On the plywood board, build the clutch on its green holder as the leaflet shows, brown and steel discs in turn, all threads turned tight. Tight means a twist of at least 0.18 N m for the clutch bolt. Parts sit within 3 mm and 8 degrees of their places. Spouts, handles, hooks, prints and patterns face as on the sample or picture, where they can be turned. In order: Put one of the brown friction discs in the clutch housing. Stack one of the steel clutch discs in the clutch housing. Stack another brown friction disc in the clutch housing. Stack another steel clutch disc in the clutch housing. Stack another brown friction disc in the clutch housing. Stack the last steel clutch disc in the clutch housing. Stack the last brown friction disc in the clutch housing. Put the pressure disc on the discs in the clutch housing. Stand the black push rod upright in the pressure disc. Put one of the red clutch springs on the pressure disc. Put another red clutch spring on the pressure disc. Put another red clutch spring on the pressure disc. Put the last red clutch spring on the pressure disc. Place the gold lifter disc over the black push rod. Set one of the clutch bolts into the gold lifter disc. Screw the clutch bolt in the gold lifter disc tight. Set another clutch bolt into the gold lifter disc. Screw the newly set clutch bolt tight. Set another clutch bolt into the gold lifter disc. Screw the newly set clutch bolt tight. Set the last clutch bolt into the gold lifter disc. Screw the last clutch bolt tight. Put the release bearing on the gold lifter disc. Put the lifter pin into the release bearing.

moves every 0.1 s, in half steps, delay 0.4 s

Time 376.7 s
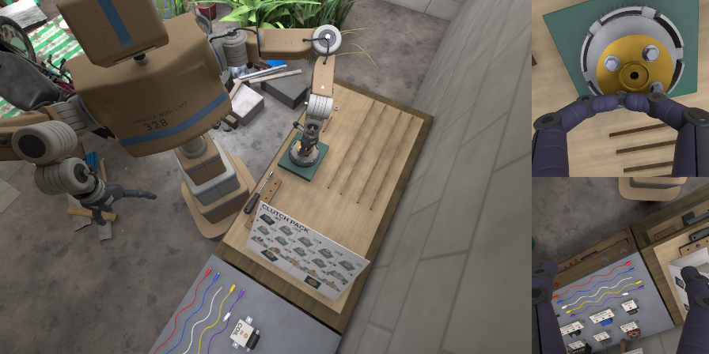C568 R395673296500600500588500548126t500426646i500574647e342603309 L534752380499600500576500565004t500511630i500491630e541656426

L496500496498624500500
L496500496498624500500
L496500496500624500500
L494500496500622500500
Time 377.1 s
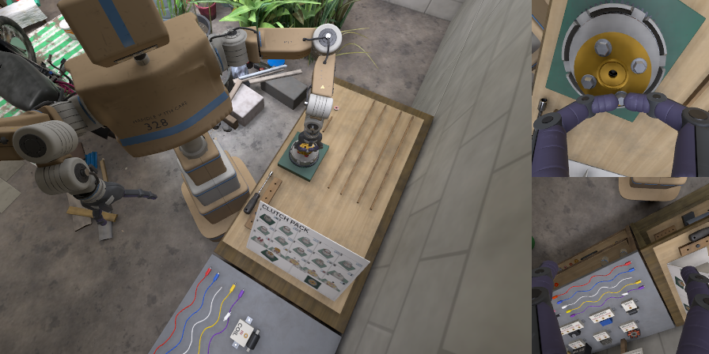C568 R395673296500600500588500548126t500426646i500574647e342603309 L534752380500600500600500496004t500511630i500491630e541654425

L494500496500622500500e502508494
L494500496498622500500
L494500498498624500500
L494500498500624500500
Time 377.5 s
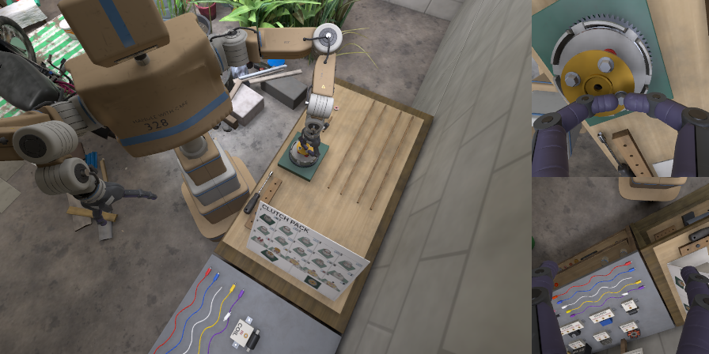C568 R395673296500600500588500548126t500426646i500574647e342603309 L535752380500600500552500415004t500511630i500490630e541654425

L494500498500624500500
L494500500500622500500
L494500500500622500500
L496500500500614500500
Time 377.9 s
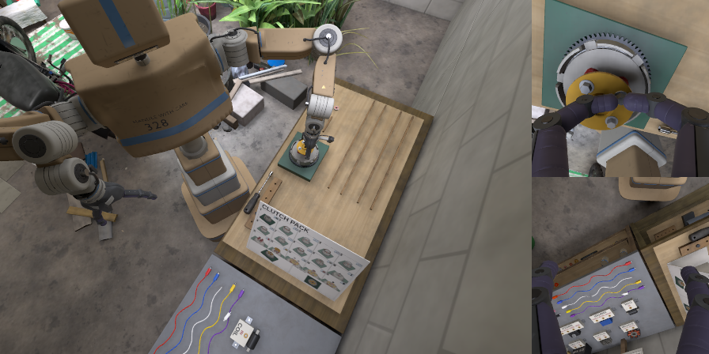C568 R395673296500600500588500548126t500426646i500574647e342603309 L535752380500600500469500405004t500511630i500490630e541654425

L496500502500574500500
L496500502500532500500
hold
hold
